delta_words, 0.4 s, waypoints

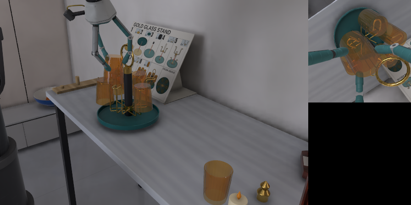R -122 249 846, 14 94 31, 38 -34 86, 53, tips 0 -30 198, 32 19 199, -28 16 199. Base. Camera 482, 0 41 91, 100 -1 0

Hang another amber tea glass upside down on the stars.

R right 1 down 35 away 1 tipaway 0 close 15t501502499i472494494m524496494 B500500500
